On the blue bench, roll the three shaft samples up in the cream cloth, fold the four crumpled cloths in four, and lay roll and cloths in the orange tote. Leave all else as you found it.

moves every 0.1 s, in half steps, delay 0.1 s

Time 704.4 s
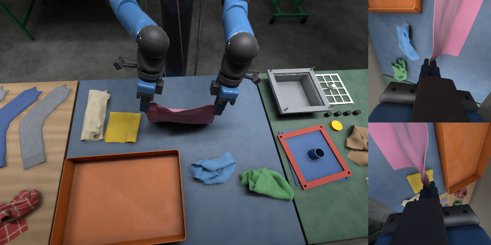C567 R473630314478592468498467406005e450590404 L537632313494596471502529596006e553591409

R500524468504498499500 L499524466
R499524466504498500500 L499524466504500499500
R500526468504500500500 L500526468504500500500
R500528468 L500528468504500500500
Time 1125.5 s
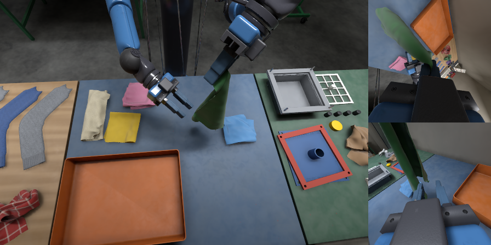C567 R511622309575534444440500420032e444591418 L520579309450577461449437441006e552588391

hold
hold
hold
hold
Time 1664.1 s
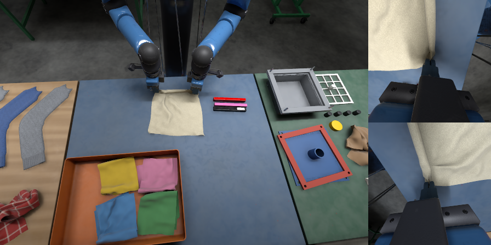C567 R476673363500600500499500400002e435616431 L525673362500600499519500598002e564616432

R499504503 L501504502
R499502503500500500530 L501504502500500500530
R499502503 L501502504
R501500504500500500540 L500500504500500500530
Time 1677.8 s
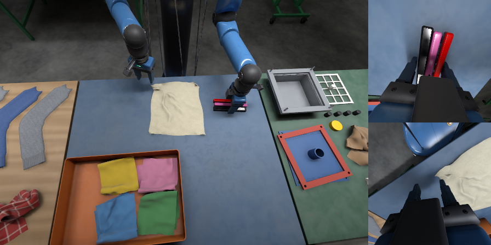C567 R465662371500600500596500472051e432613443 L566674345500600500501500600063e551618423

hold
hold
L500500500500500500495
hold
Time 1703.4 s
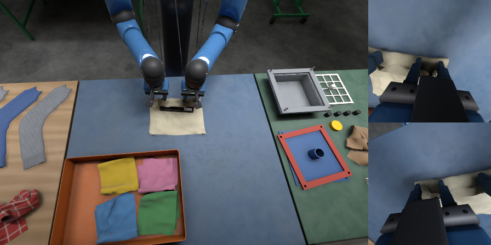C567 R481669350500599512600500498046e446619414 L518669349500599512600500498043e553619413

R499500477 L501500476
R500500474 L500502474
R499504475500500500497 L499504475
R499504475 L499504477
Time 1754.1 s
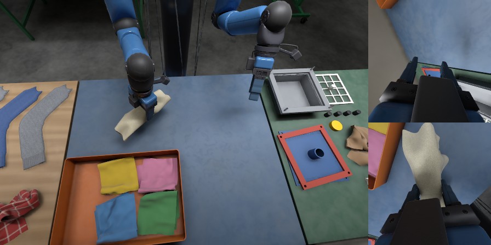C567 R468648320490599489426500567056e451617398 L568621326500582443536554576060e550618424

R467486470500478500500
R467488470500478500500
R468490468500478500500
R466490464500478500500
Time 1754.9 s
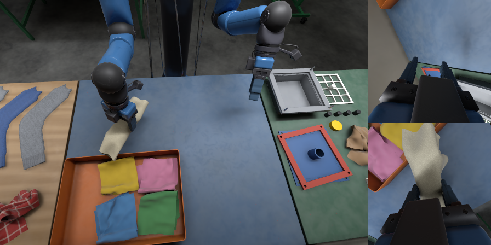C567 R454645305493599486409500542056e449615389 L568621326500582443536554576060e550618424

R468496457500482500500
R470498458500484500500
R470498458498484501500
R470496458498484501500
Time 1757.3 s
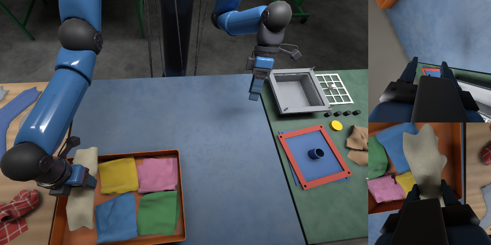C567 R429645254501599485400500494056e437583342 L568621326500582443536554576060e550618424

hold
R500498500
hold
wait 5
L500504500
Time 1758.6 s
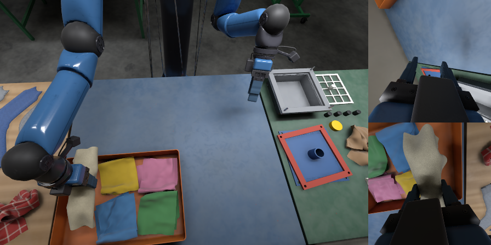C567 R429645254501599485400500494056e437587343 L568624326500582443536554576060e550621424

Re500526500 L500526500e498528501
Re500530500 L500530500e501532497
Re499532498 L500534500e500534500
Re499534498 L500536500e499538498
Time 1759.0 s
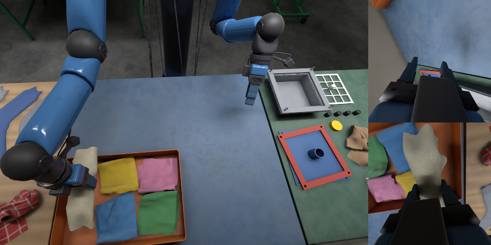C567 R429645254501599485400500494056e437591342 L568630326500582442536554576060e550626424

Re499536496 L501538502e500540500
Re499536496 L501540502e500542500
Re498534494 L498542501e498542501
Re498534494 L498544501e500542500
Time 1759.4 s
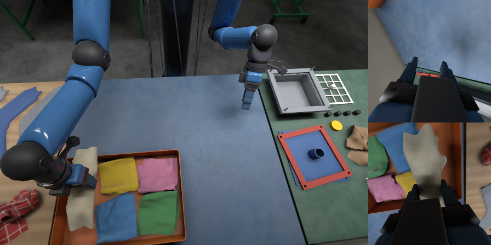C567 R429645254501599485400500494056e437599342 L568639326500582442536554576060e550635424

Re500534494 L500542500e497544499
Re499532492 L501542502e499542498
Re499532492 L501540502e500542500
Re499530492 L500540500e499542498
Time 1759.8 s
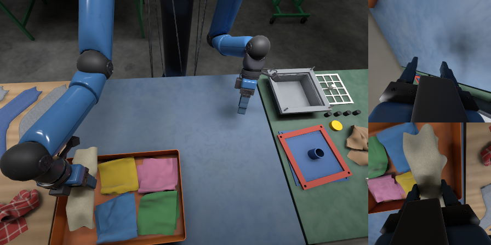C567 R429645254501599485400500494056e437606340 L568649326500582443536554577060e550644424

Re499528492 L500538500e501538497
Re499524492 L500534500e500536500
R501500502e498522494 L500530500e500532500
Re498520494 L500528500e500528500
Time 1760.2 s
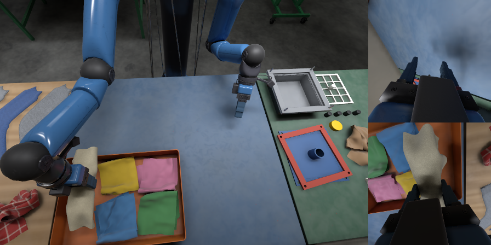C567 R429645254501599485400500494056e437614338 L568658326500582442536554576060e550655424

Re498516494 L501524502e500524500
R500500500e499512496 L501520502e500520500
Re499510498 L500516500e500516500
L500512500e500510500
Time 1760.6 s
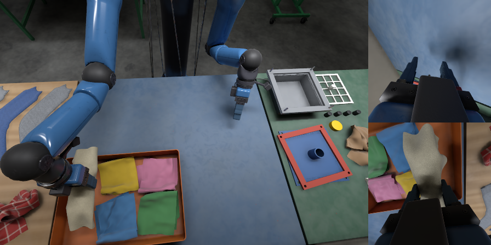C567 R429645254501599485400500494056e437616337 L568662326500582443536554576060e550659424

hold
hold
hold
R499502498
R500504494
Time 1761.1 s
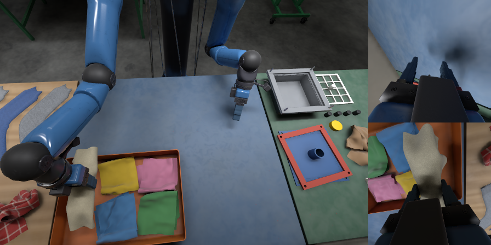C567 R429645254501599485400500494056e437617337 L568663326500582443536554576060e550660424

R501504487
R501506482
R502508478500498500500
R502510473
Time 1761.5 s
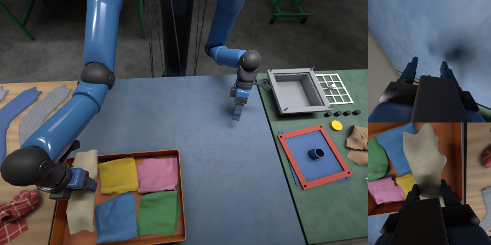C567 R429646251501599485400500494056e437614335 L568663326500582443536554576060e550660424

R501514471497498499500
R501518476
R500522483500498500500
R499526487
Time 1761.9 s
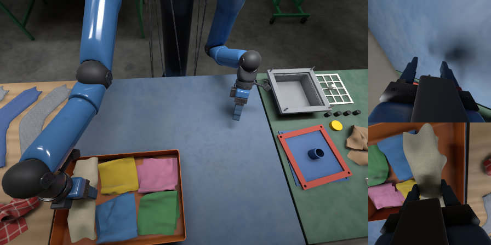C567 R429650246501599485400500492056e437609332 L568663326500582443536554576060e550660424

R500530494
R499532498
R500532500
R498530501
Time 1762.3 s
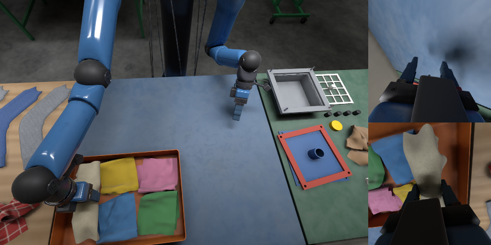C567 R429657244501599485400500491056e437608332 L568663326500582443536554576060e550660424

R498526501
R499520503
R500514500
R500508500
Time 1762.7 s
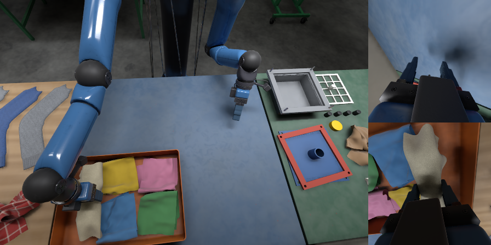C567 R429662244501599485400500491056e437609332 L568663326500582443536554576060e550660424

R500502500
hold
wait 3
R500500500
R499504503
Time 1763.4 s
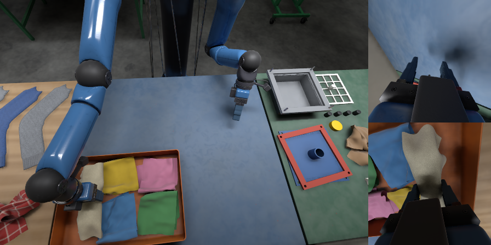C567 R429664244501599485400500491056e437609332 L568663326500582443536554576060e550660424

R499506503500502500500
R497510503
R494510502
R492508501500502500500
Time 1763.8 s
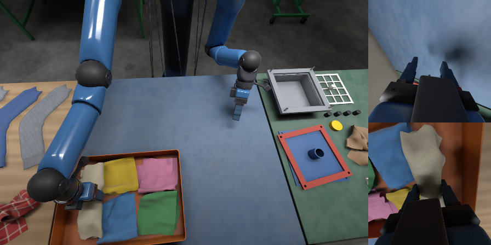C567 R429665244501599485400500492056e436609333 L568663326500582443536554576060e550660424

R489506500
R489506500
R489504500498502501500
R488502498
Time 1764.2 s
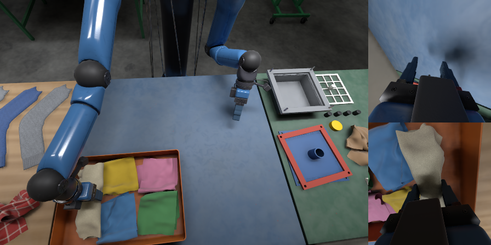C567 R427667244501599485400500493056e435609333 L568663326500582443536554576060e550660424

R487502499
R487502501
R489502500500502500500
R489504500
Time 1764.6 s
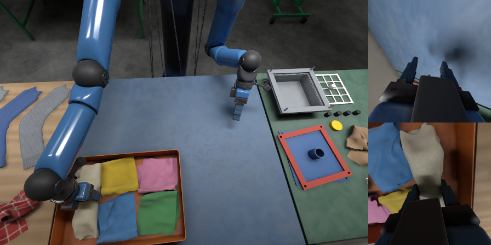C567 R424668244501599484400500494056e434609332 L568663326500582443536554576060e550660424

R488504498
R489506500
R489506500
R489508500
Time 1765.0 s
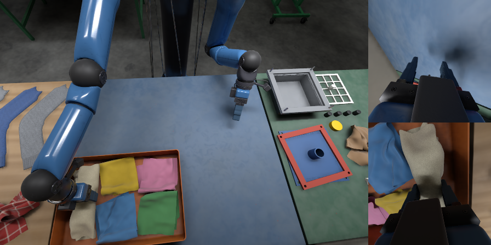C567 R421670244501599484400500495056e433607332 L568663326500582443536554576060e550660424

R491506499
R491506499
R491506499
R492508501
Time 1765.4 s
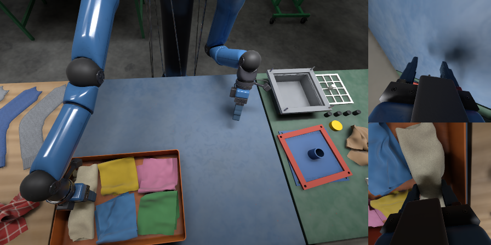C567 R419671244501599484400500495056e432606331 L568663326500582443536554576060e550660424

R496508500
R497504499
hold
hold
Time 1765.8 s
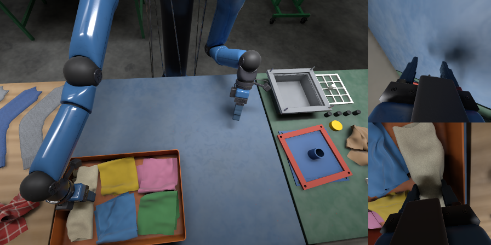C567 R418673243501599484400500495056e431604331 L568663326500582443536554576060e550660424

R500500500
hold
R500502500500500500504
hold
R500500500500500500510
hold
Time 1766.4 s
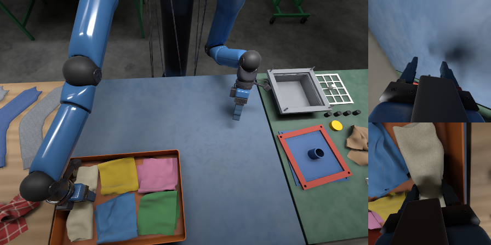C567 R418673243501599484400500495060e431603331 L568663326500582442536554576060e550660424

R501500502500500500506
R503500501
R503498501
R502494499
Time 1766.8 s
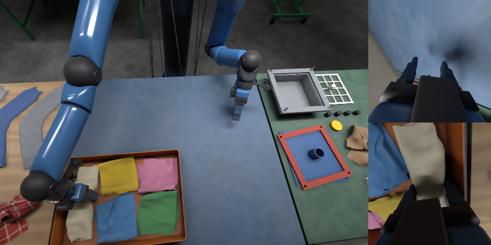C567 R418673244501599484400500495072e431604331 L568663326500582443536554576060e550660424

R500492500
R500488500
R501484502
R501482502
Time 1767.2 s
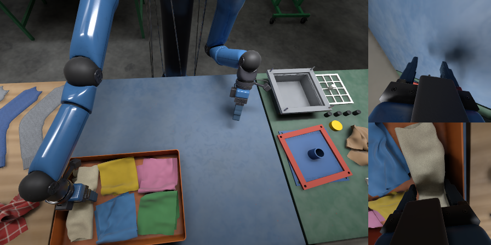C567 R418672243501599484400500495072e431604331 L568663326500582443536554576060e550660424

R501482502
R500482500
R500482500
R500482500
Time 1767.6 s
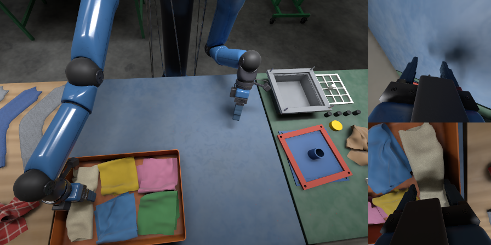C567 R418667243501599484400500495072e431606332 L568663326500582443536554576060e550660424

R501482502
R503482501
R503482501
R501482502
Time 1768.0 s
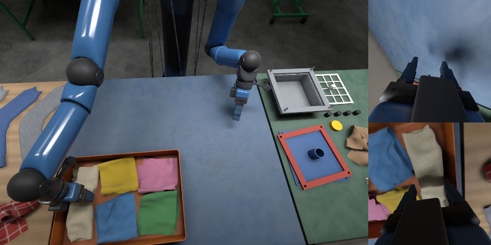C567 R419664244501599484400500495072e431606332 L568663326500582443536554576060e550660424

R500482500
R500486500
R500490500
hold
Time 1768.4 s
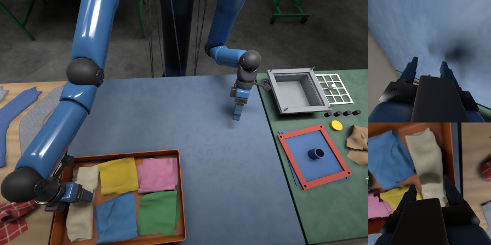C567 R419660244501599484400500495072e432606332 L568663326500582443536554576060e550660424

hold
hold
R500496500 L500496500
R500488500e502488499 L500488500e500490500
R500476500e500474500 L500476500e498476501
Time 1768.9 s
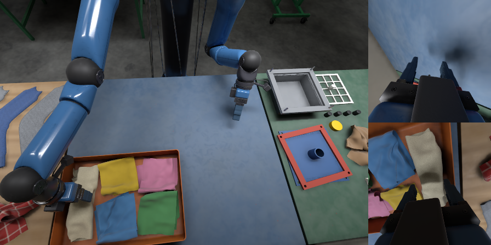C567 R419660244501599484400500495072e432606332 L568663326500582443536554576060e550660423

R501464502e500462500 L500466500e499464503
R501454502e500458500 L501456502e499458498
R501446502e500456500 L499446503e501458493
R500448500e500456500 L500448500e501460493
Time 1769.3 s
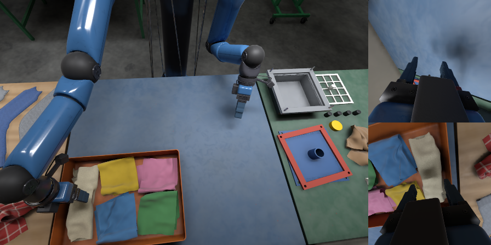C567 R419651244501599484400500495072e432597332 L568654326500582443536554576060e550651423

R500456500e500458500 L500456500e501460497
R500460500e500458500 L500458500e500460500
R500458500e500458500 L500458500e500458500
R500458500e500458500 L500458500e500458500
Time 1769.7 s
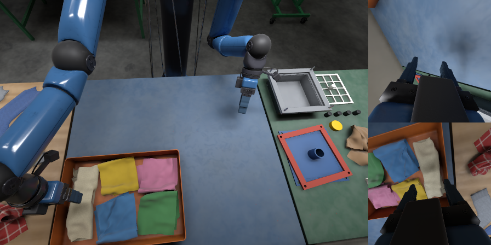C567 R419642244501599484400500495072e432590332 L568645326500582443536554577060e551644422

R501458502e500458500 L500458500e500458500
R501458502e500458500 L500458500e498458501
R500460500e500458500 L500460500e499458503
R500460500e500456500 L501460502e499458503
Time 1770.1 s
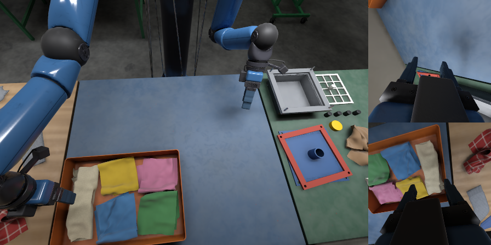C567 R419632244501599484400500495072e432580332 L568636326500582443536554576060e551634422

R500456500e500456500 L501458502e500458500
R500456500e500458500 L500458500e500458500
R500458500e500458500 L500458500e500458500
R501466502e500458500 L500464500e498458505
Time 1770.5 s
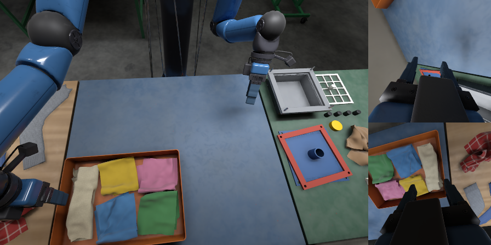C567 R419623244501599484400500495072e432571332 L568627326500582443536554576060e551625422

R501476502e500464500 L500476500e497462510
R500488500 L498488501
hold
L500498500
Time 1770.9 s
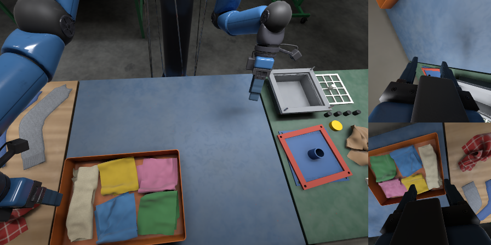C567 R419618244501599484400500495072e432564332 L568621326500582443536554576060e550618424

hold
hold
R500496511 L501498502
R500496522498500501504 L501498502500500500504
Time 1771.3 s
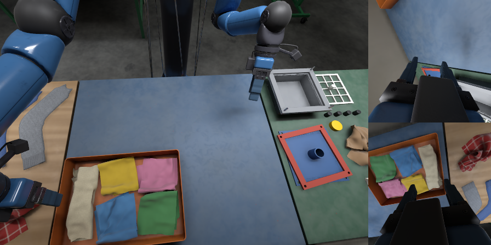C567 R419618244501599484400500495072e432564332 L568621326500582443536554576060e550618424

R499498535494500500500
R499496550491502499508 L499498503500500500508
R499494567488502498500 L500496504
R499494578488500498512 L500496504500500500507
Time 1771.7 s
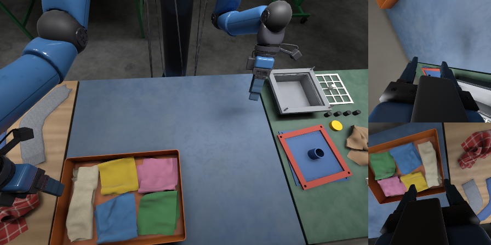C567 R419617251501598480400500495072e432578339 L568621326500582443536554577064e550618424

R499494584487500501500 L500496504
R499492584487500501504 L501496502498500501504
R499494584488502498500 L501496502
R497496583487502499500 L501496502500500500504
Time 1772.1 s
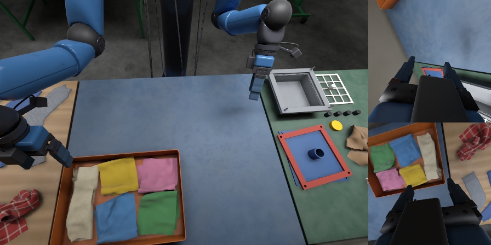C567 R419616268501595470400499496088e433596355 L568621327500582442535554576075e550618424

R495498584487502499500 L499496503
R495500584487502499503 L500496504500500500504
R492502583485502500500
R490504582485502500500 L501496502500500500504
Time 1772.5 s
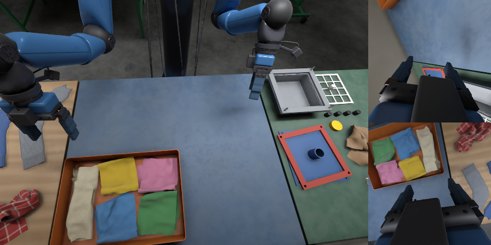C567 R418615289501591458400500497091e435610378 L568620328500582442535554576083e550618424

R488504582485502500500 L501496502
R487506581485502500500 L501496504500500500504
R487506581485504500500
R488504578485504500503 L499498503
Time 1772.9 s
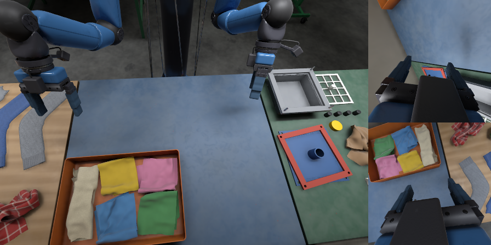C567 R416616305500586449400500499091e437616393 L568619328500582442535554576091e550618424

R491504568487502499500 L499498503
R492504555489502500500 L501498502500500500503
R494504539494502500500 L501498502
R499502524496502500500
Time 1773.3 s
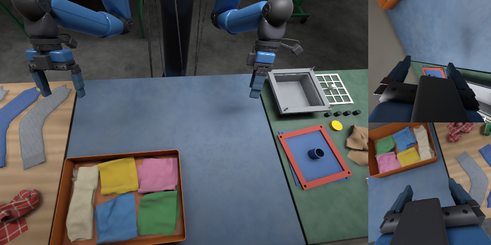C567 R413617320499580440400500501094e444619411 L568619329499582442535554576094e550618424

R498500512
R499500503
hold
hold
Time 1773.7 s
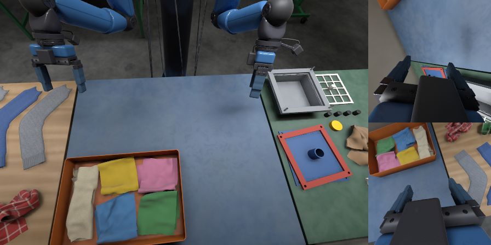C567 R413617323499579438400500502094e446619414 L568619329500582442535554576094e550618424

hold
hold
hold
hold
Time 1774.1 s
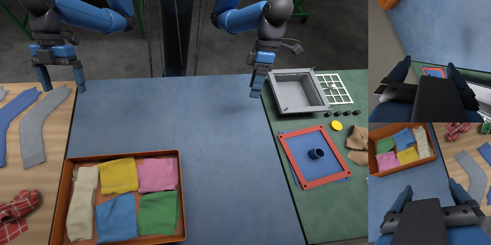C567 R413617323499579439400500502094e446619414 L568619329500582442535554576094e550618424

hold
hold
hold
